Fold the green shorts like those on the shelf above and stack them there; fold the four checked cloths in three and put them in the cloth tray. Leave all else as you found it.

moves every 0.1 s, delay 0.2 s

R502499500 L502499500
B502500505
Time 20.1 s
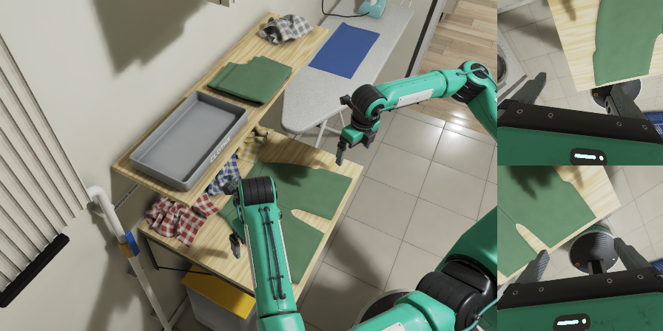C550 R579728455501600500581499558110e665686490 L503725378500600500581499558110e521693290

B507501516
B513502532
L499500500 B519503547
R499500499 B524503559
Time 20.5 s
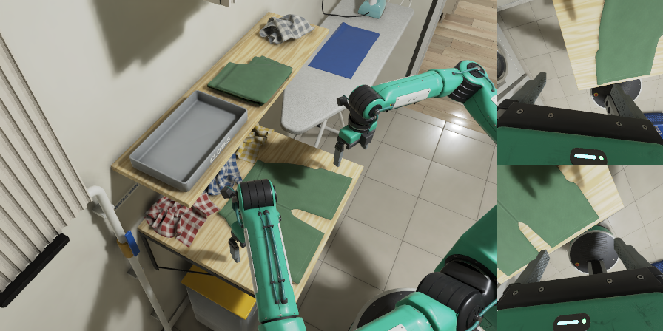C550 R570728451501600500577500564110e656686492 L499725370500600500577499563110e522693285

B528504567
B529505571
B529505570
B527504566
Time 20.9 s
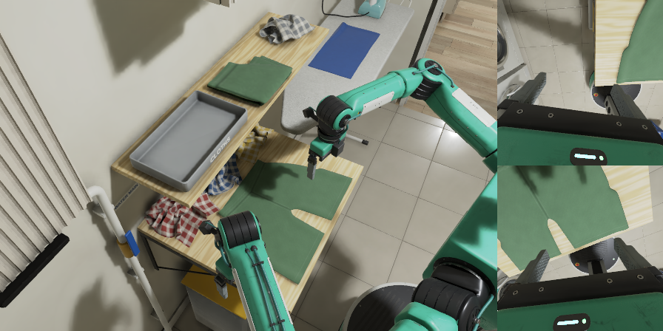C550 R544728438501600500563499577110e623686494 L491725344501600501564499577110e530693266

B523503557
B517503544
B511502529
B505501513
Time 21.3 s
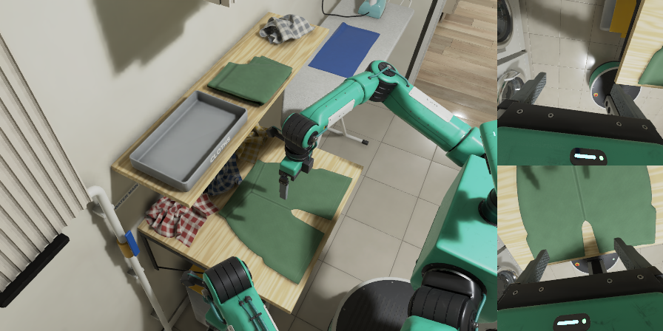C550 R527728424501600500551499586110e593686492 L488725323500600501551499586110e540693251

hold
hold
hold
hold
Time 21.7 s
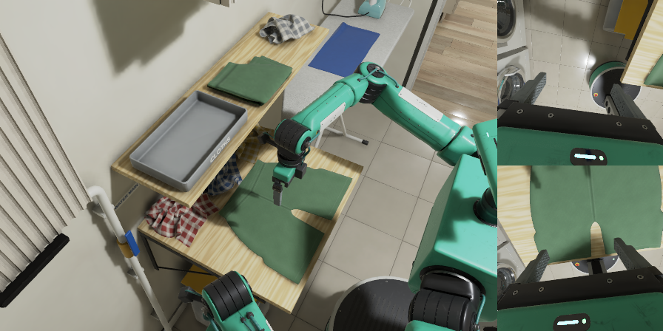C550 R526728423501600500550499587110e589686491 L489725322500600501550499587110e542693249

R501499500 L501499500
R502495501e499497499 L502495500e499495501
R502489501e499491499 L502488501e499489501
R502482500e499484499 L502482501e499482501
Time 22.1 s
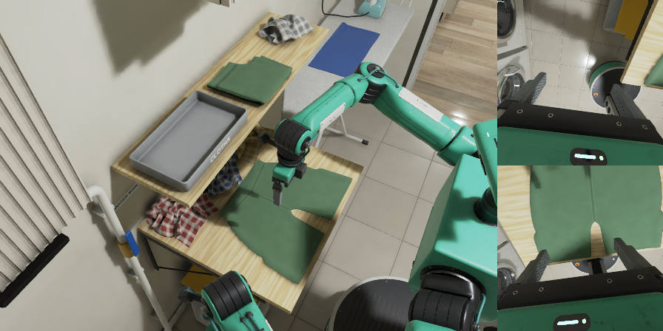C550 R526728423501600500550499587110e589685491 L488725322501600501550499587110e542693249

R501477500e499480498 L502477500e499478501
R501472500e499477498 L501472500e499476502
R502474500e499479498 L501474500e498476502
R502478500e499480499 L502477501e499477501
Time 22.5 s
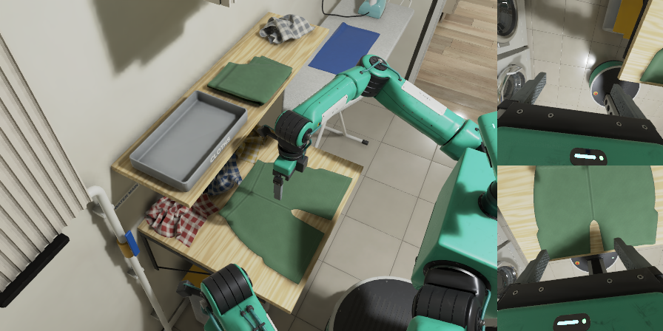C550 R526717423501600500550499587110e589677491 L488714322500600501550499587110e542685249

R501480501e499481499 L502479501e499478501
R501479501e499480499 L501478500e499479501
R502478500e499480499 L501478500e499479501
R502479500e499481499 L502479500e499478501
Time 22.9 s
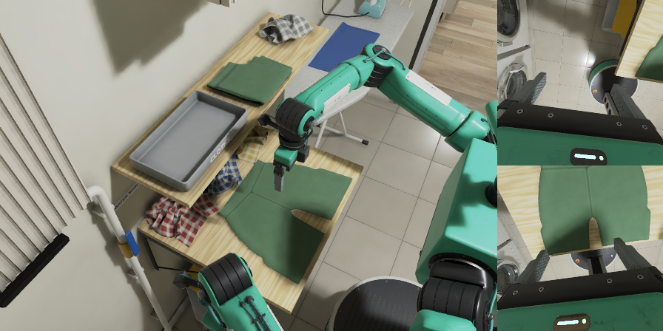C550 R526708423501600500550499587110e589668491 L488705322500600501550499587110e541675249

R502480500e499481499 L502479500e499479501
R502480501e499481499 L502479501e499479501
R501480501e499482499 L502480501e499479501
R501480501e498482499 L502480500e499479501
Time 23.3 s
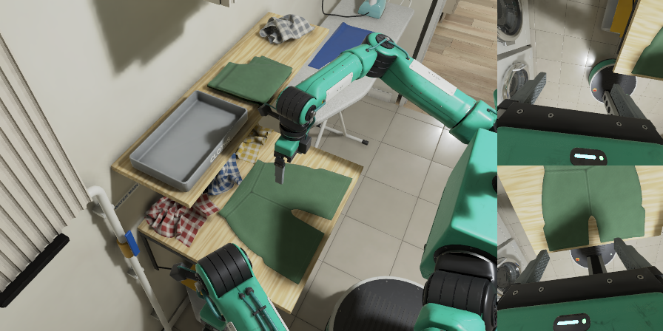C550 R526700423501600500550499587110e589659491 L488697322500600501550499587110e542667249

R502481500e498482499 L502481500e499479500
R502485500e498484500 L502485500e499482500
Le499489501
L501497501
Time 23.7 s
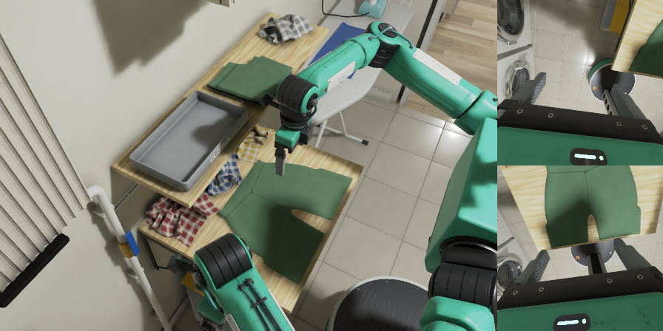C550 R526693423501600500550499587110e589651491 L489690322500600501550499587110e542659249

hold
hold
hold
R503501498500500501460 L503502504501500501460
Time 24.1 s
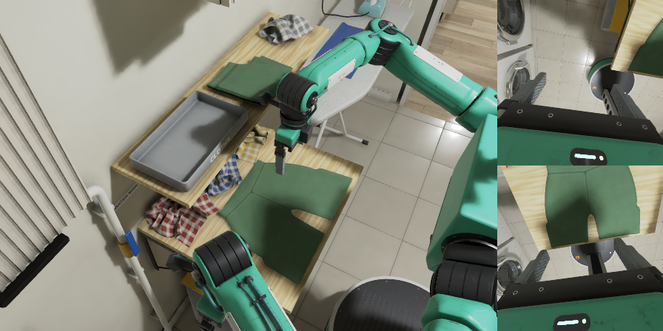C550 R526693423501600500550499587110e589651491 L488690322500600501550499587110e542658249

R504504497500500501460 L503507508501500502460
R505508495501500501460 L502513513501500503460e495507502
R505511494501500502463 L502517518502500504470e493508504
R505515491501500503500 L503522524503500505500e493508504
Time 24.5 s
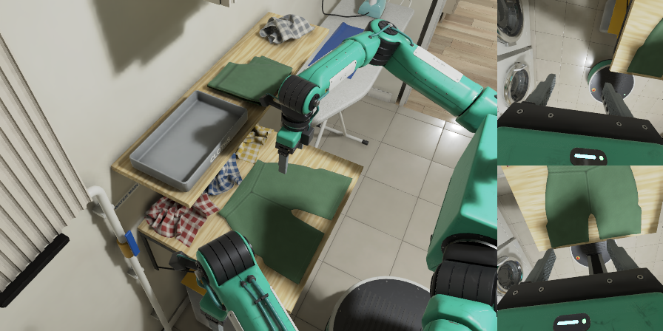C550 R527696421499600501550499587058e589651491 L489694326497600502550499587052e541660249

R507517489501501503500 L503524528504501507500
R507519488502501503500 L503526530504501507500
R507519487502500503500 L503526530504500507500e491503507
R506519486502500503500 L502526530504500507500
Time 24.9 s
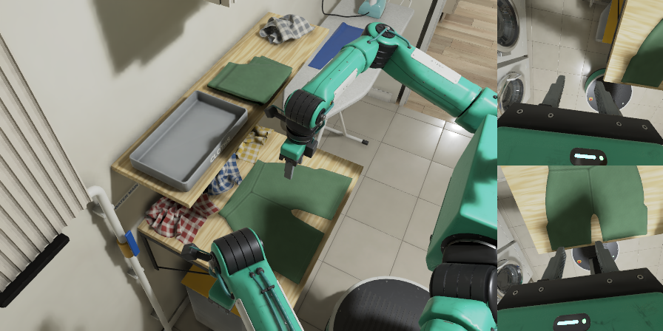C550 R528703417496600503551499586050e588654490 L489704336490599507551500586050e538662251

R505519487501501504500 L502525531504501507500
R505520487501501504500 L502524532504501507500
R505520486501500503500 L502524533504500507500
R506520486502500503500 L501523533504500507500
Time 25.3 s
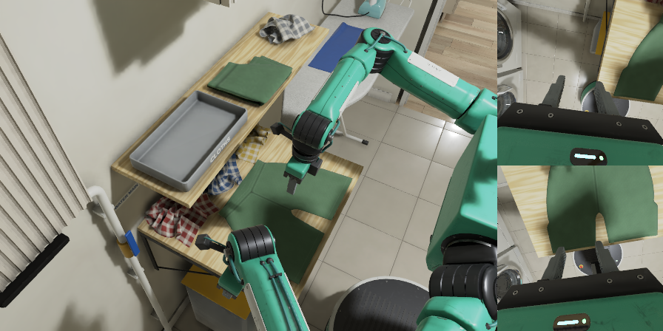C550 R530713411490599506551500586050e585656488 L490716350479597512551500586050e534662255

R505520485502500503500 L501523533504501507500
R505520485501500503500 L501522533505501507500
R504520485501501503500 L501522534505500507500e481502523
R504520485502500504500 L501521535504500506500
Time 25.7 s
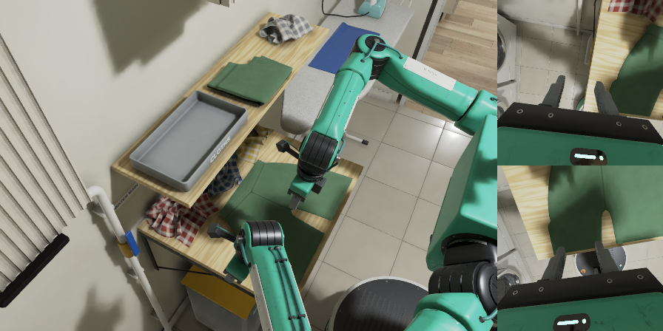C550 R532721405487599508551500586050e582660484 L490725362471594517552500586050e527660263

R504520484502500504500 L501520535503500506500
R503520483502500504500 L501518536503500505500
R502520482502500503500 L502518536503500505500
R501520482502500503500 L502517536503501505500
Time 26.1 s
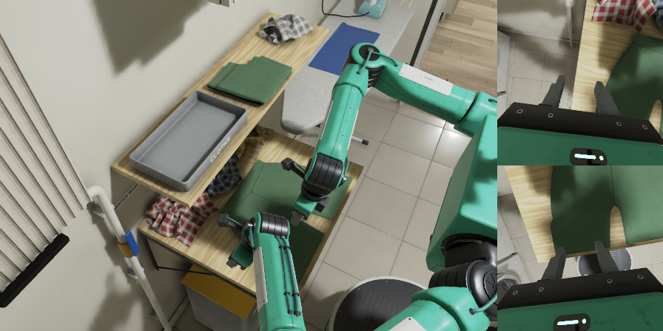C550 R533730398482598511552500586050e578663478 L490735377464591522551500586050e518660276

R501520482501500503500 L501517536503501505500
R501521482501500504500 L500516537503500504500e483504539
R502521481502500504500 L500516537503500504500e485504540
R502521481502500503500 L499516537503500505500
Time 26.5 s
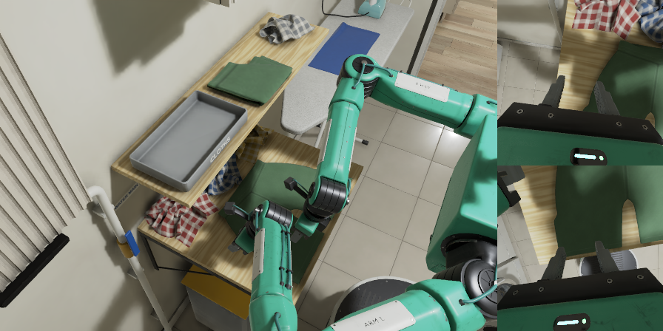C550 R532739390477596514552500585050e574667470 L490743392459587525552500585050e510662292

R502520474503498503500 L499516539501495504500
R501521481504499503500 L497517536500495504500
R502521484502499503500 L495517535501498504500
R502521486501500502500 L493517534501499504500
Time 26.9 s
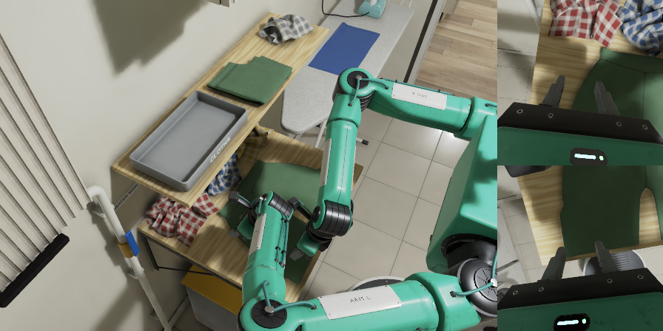C550 R532748382473595516552500586050e570671460 L489750408454584529552499585050e506666308

R502521487501500502500 L491517532e495512535
R502519489 L490515528e497510531
R502515491 L491512523e499508526
R502510493e498506491 L494509517
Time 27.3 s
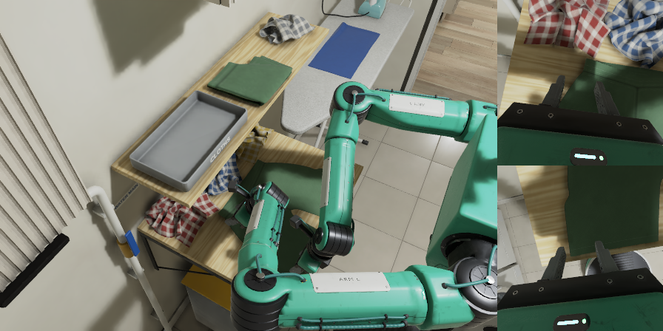C550 R532757376470594518552500586050e568676453 L485758421451582529552500586050e503672323

R503506495 L496505511e500507511
R502502498e500501498 L498501505e499506504
R502502500e499501500 L500502501e500504502
Le500499502
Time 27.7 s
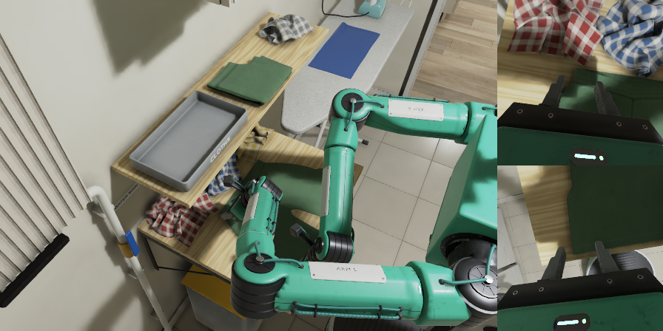C550 R533761374470594518551500586050e568679451 L483761427451582529552501586050e503674328

hold
hold
hold
L502498500
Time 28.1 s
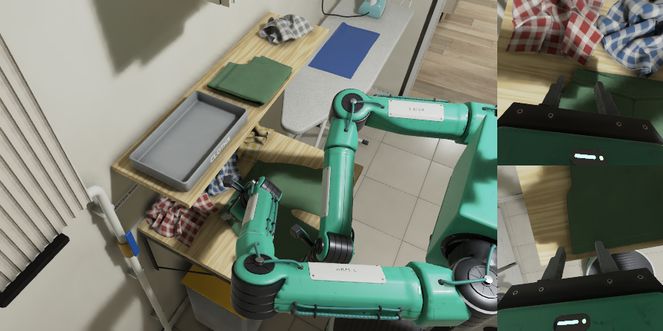C550 R533761374470594518552500586050e567678451 L482761427451582529552500586050e503674328

R502498500 L503497500
hold
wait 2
R501502501 L500501501
R501504501 L500504502
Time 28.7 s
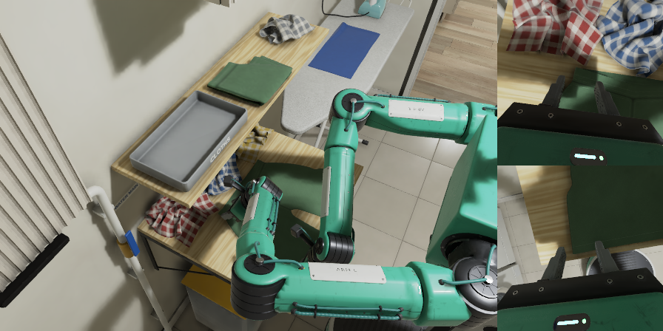C550 R533761374470594518552500586050e567678451 L483760427451582529552500586050e503674328

R500507502 L500507503
R500509502500500499500 L500508504
R500511502 L499509505
R500511502 L499509505501500500500
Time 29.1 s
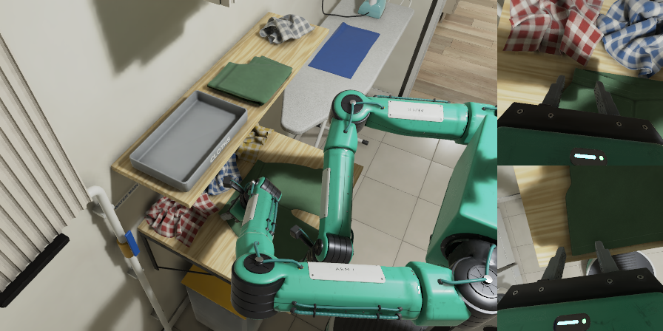C550 R532764375471594518552500586050e567679450 L482763428451582529552500586050e503676329

R500509501 L499507503
R500506501 L500505502
hold
hold
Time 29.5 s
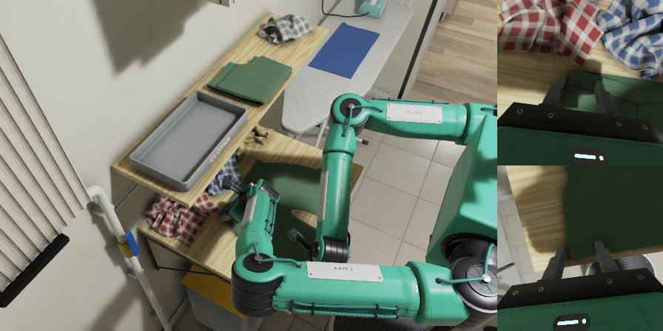C550 R532768375471594518552500586050e567682450 L481767429451582530552500586050e503679331

hold
L501500500
R501501501 L500501501
R500502501 L500501501
R500502501 L500501501
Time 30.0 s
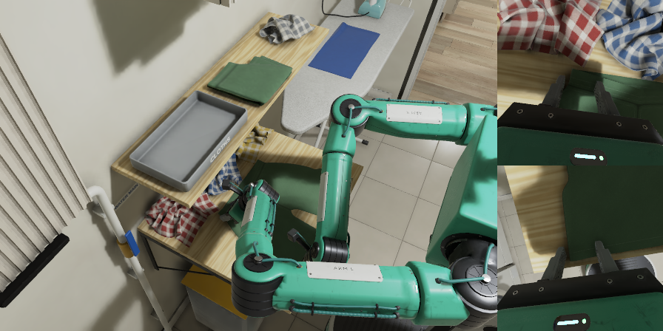C550 R532768375471594518552500586050e567682450 L481767429451582530552500586050e503679331

R501502500 L500501501
R501502500 L500502502
R501502501 L500502502
R501502501 L500501501
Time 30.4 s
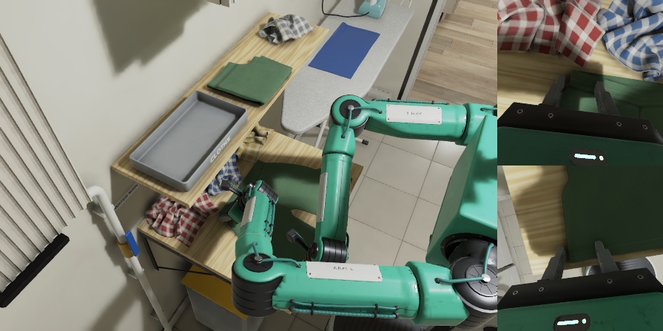C550 R531770375471594518552500586050e567683450 L480768430451582530552500586050e503680332

R500502501 L500501501
L500502501
L499502501
L499503501
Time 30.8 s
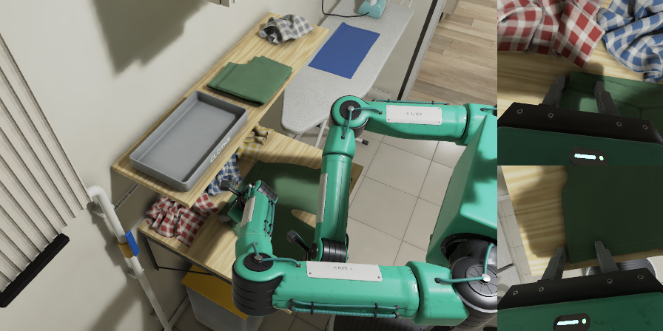C550 R531770376471594518552499586050e567683450 L480769430451582530552500586050e503681332

hold
hold
R501502501499500500491 L500503501499500500491
R502502503 L501503502
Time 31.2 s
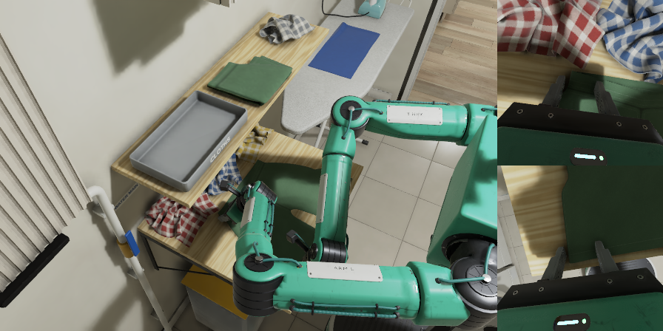C550 R531770376471594518552499586050e567683450 L479770430451581531552499585050e503681332

R503502505499500501491 L502503504499499500491
R504502505500500501491 L503503505499499500491
R504502506500500500491 L504503505499500500491
R504502506 L504503505499500500491
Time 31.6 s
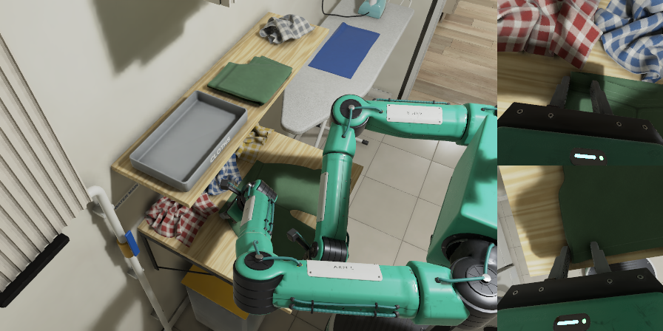C550 R532770377471594518551499586026e568683451 L480770432451582530552499586027e504681334

R504502505499500500491 L504503505499500500491
R503502504 L503503503499500500491
R502502502499500500492 L502503501500500500492
hold
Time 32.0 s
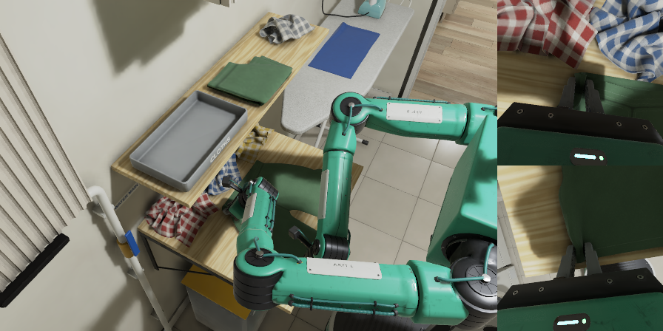C550 R533770379471594518551500586017e568682453 L481770434451582530552500586014e504681335

R501502500500501500497 L500504499499500500497
hold
R501502500500500500497 L500503499499500500497
hold
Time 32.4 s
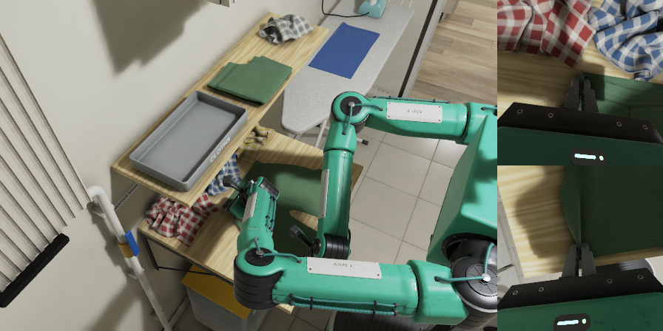C550 R533770379471594518552500585006e568682453 L481769434451581530552499585006e504682335

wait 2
R501502500499500500497
R501500500
R501498501 L500501499
R502493501 L500499499
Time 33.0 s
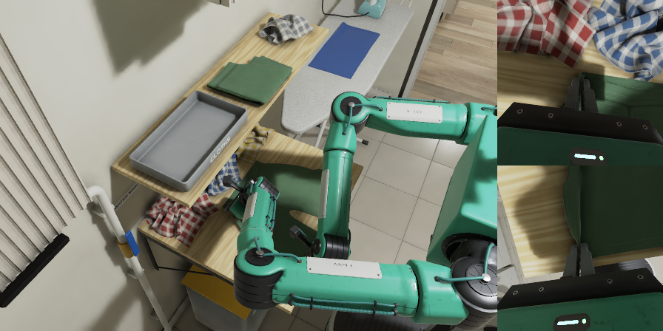C550 R533770379471594518552500586004e568682453 L481769434451582531552499585005e504682335

R502488502 L500496500500499501500
R502484503 L501493501
R503482504 L502490502501500502500
R505478505 L503488503501500502500
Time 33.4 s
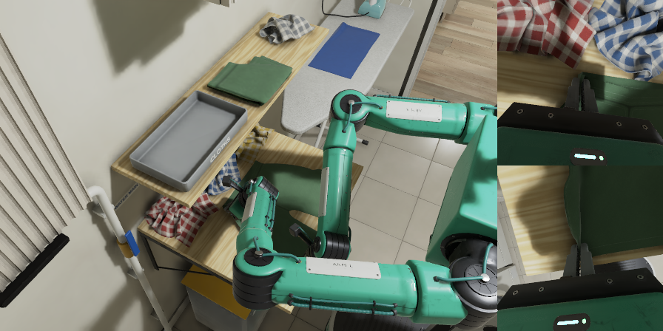C550 R533767379471594517552500586004e568680455 L481769434450581530551500586005e504681335

R505475507 L504486504501500503500
R506474509 L504485506501500503500
R507474511499500500500 L504486506501500503500e500493505
R508476512499499500500 L504487507500499503500
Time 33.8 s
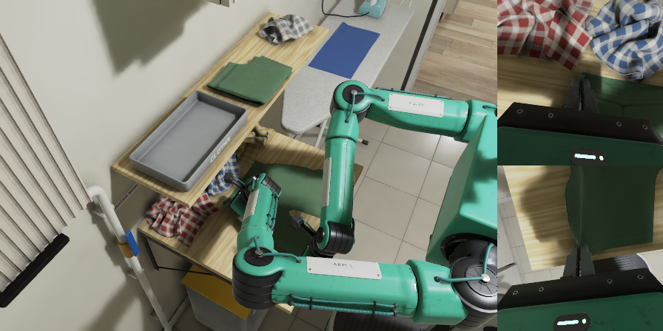C550 R535756382471594517552500586004e570673459 L482763436447579531551500586005e504679335

R509477514498499501500 L505487507499498503500
R510480515497499502500 L506489508499498503500
R510481517497499502500 L506489509499498503500
R511482518497499502500 L507490510499498503500
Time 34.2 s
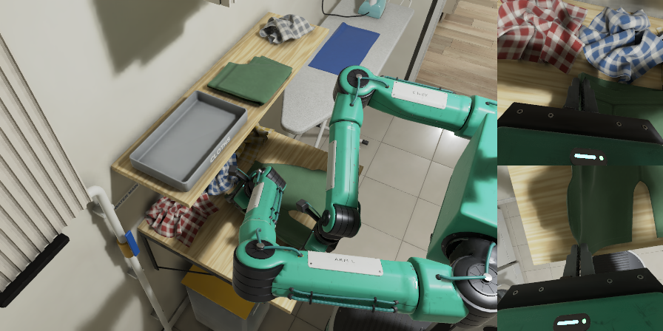C550 R538748387470594515551503586004e573667468 L483759438444577530550502587005e504676339

R513484519497499502500 L507491510498498503500
R513485520497499502500 L507492510498498503500
R513487521497498501500 L507492510499497503500e504496519
R513489521497498501500 L507493511499497503500
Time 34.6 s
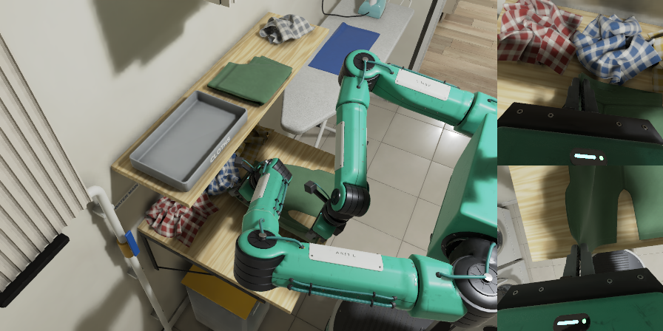C550 R543740396466594509549509587004e578663479 L486755443440575526547506588005e505675345

R514490522497499502500 L507494511498498503500
R514490522497499502500 L508494511498498502500
R514492522497499502500 L508495511498498502500
R514493522497499502500 L508496512498498502500
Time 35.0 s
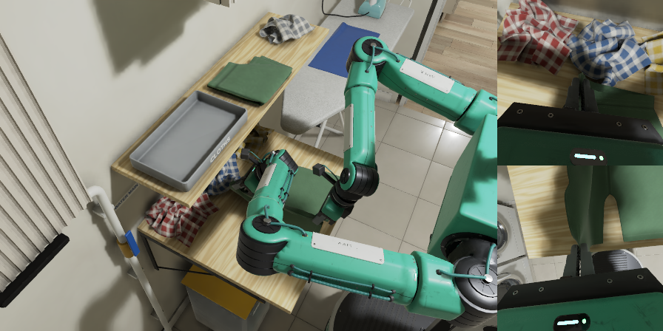C550 R547736404464593505547513587004e586661491 L488753447437574523544510589005e507674352

R514494522497499502500 L508496512498498502500
R514496522497499501500 L508497511498497502500
R515498522497499501500 L508498511498497502500
R515499523497499502500 L507499511498498502500e508501521
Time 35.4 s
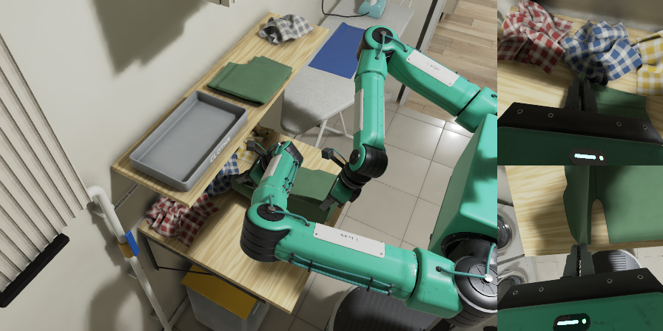C550 R553734415461592500545519587003e596661503 L491751452434573518540514591005e509674359

R515501523497499502500 L508500511498498501500
R514502522498499502500 L508500511498498501500
R514503521498498502500 L508500511498498501500
R514505521497498501500e533506522 L507502510498498501500
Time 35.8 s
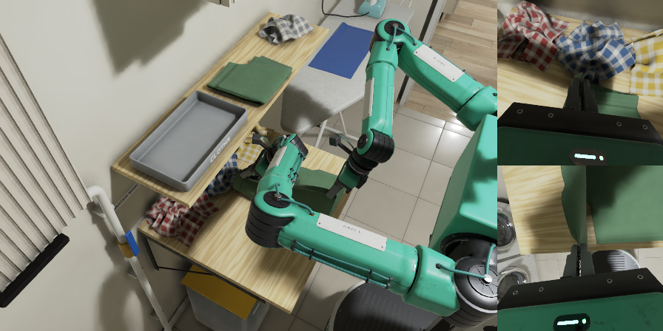C550 R559734424459591496543524587003e609664514 L494751457432572514537517591005e512674367

R514506522497499501500 L507502510497498500500
R514506522497499502500 L506502510497498500500
R513507521497499502500 L507503511497497501500
R513508520497499502500 L507504510497497501500
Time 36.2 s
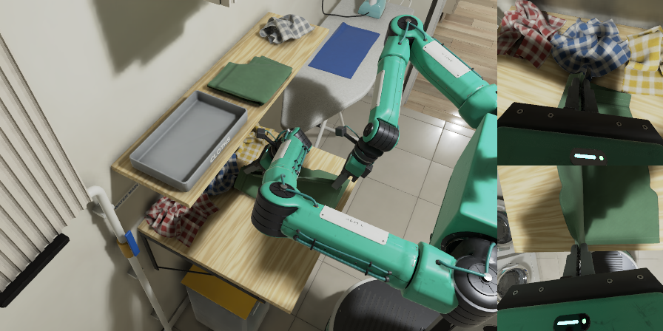C550 R565737434457590490540529587003e624667523 L497752462431572509534521592005e516676374

R513511519497499502500 L507505509497498500500
R512512518497499502500 L506505508497498500500
R512514517497499502500 L506506508497498500500
R511516517497498502500e535509508 L505507507497498500500
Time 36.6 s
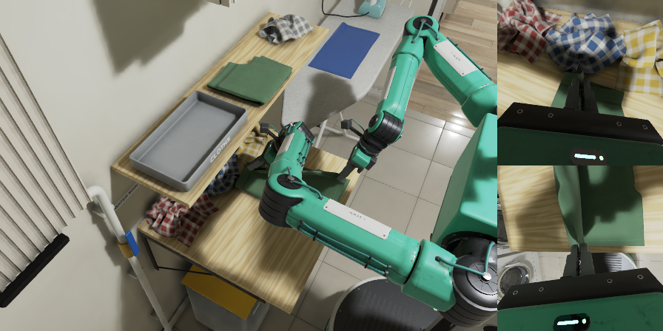C550 R570741442455588486538533586003e640672530 L499754466431572504531525592005e520679381

R510517516497498502500e533509506 L505508507497498500500
R509518514497499502500 L504509506497497500500
R509521512497499502500 L504510505496497500500e514510517
R507522510496498502500 L504510504496498499500
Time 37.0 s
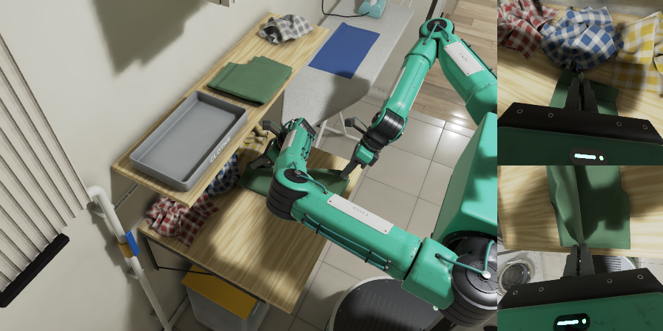C550 R574748450453586481535538585003e654677533 L502758470431572498528529592005e525683387

R506523508496498502500 L504511503496498499500
R505522506497499502500 L503511502496498499500
R504521505497499502500 L502509502496498500500
R503518503497499502500 L502508501497498500500
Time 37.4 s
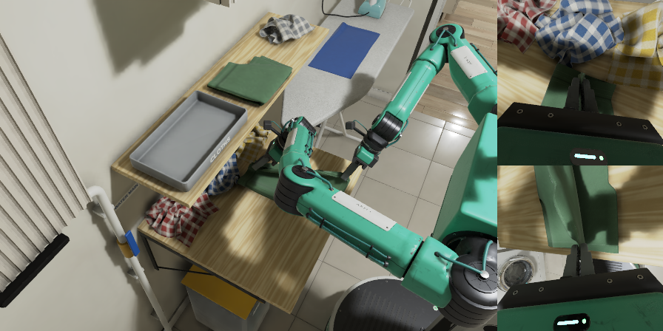C550 R576758454451583475532544584003e663683533 L503763472432572491525534591005e530687392

R503514502 L501506500498498500500
R502511501499499501500 L501505499498499499500
R501508500 L500504498
R501505499499500500500 L500502499
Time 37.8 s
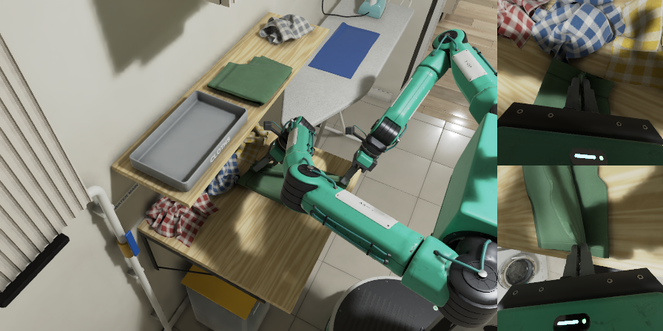C550 R578766456449581472530548583003e667687533 L504767473433573486523538590005e533690395

hold
hold
hold
hold
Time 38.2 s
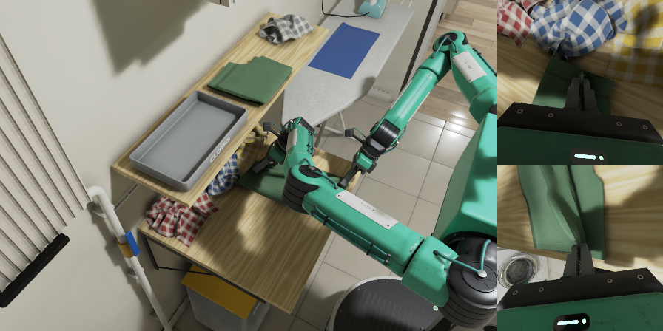C550 R578767456449581471530549582003e667687533 L504767473433573486523539589005e533691396

hold
R499500497
hold
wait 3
R501498499501500500533 L501499499500500500531
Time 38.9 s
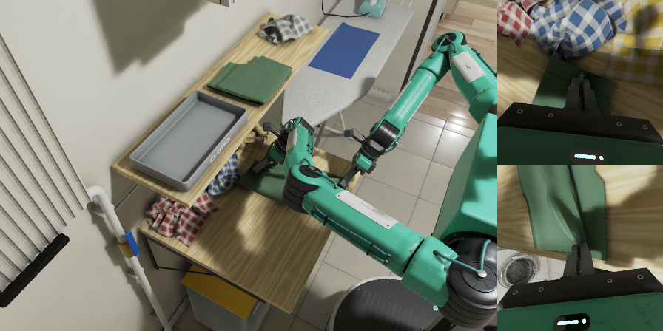C550 R577767456449581471530549582003e666688533 L504767473433573486523539589005e533691396

R501497500 L501498500
R502496501502500500500 L502496502501500500500
R503496503503501499500 L503497503502501499500
R503496503503501499500 L503495503502502499500
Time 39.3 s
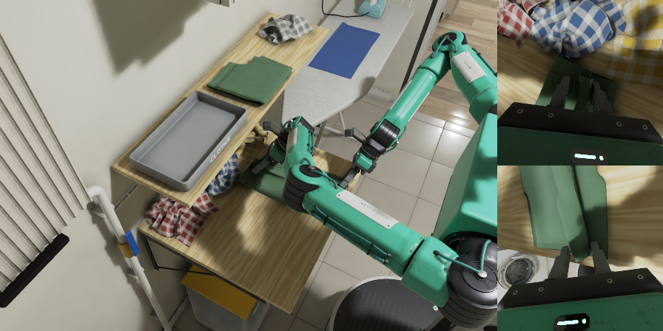C550 R578766456449582473530547583036e667687533 L504766474433573486523538590036e533690396

R502496502503501499500 L503494502502502499500
R502496501502501499500 L502495502
R502496501 L502497501501500500500
R501498500501500500500 L502498500501500500500
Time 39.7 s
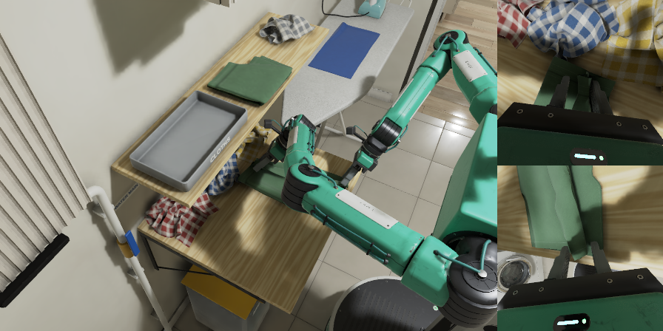C550 R579765458450583476532544584036e667686533 L505765476433574489525536590036e533689395

R501499499501500500500
hold
hold
L500499498
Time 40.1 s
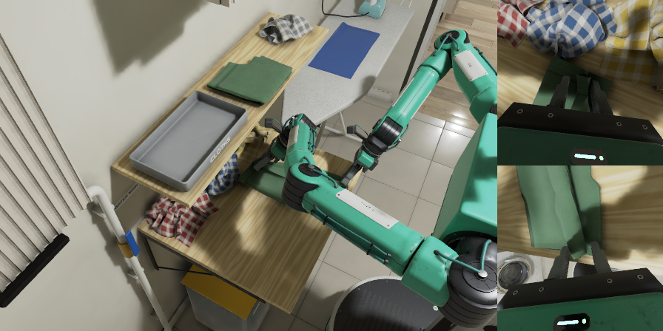C550 R579765458450583477532543584036e668686533 L505765476433574490525535590036e533689395

hold
L500499498
L499499497
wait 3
R499497499503501498534 L502497498502502498534
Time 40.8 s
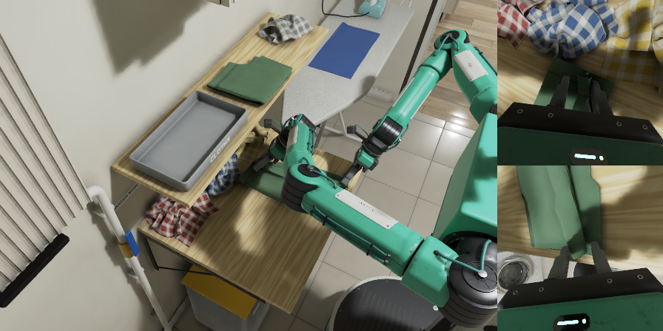C550 R579765458450583477532543584036e668686533 L505765476434574490525535590036e532689395

R498495499506503496500e480493500 L503495497505504496500
R495494497510505494500 L503494495508506494500e482490481
R493494497513506492500 L505494494510508493500e479489476
R492496496514506491500 L507495494511509492500
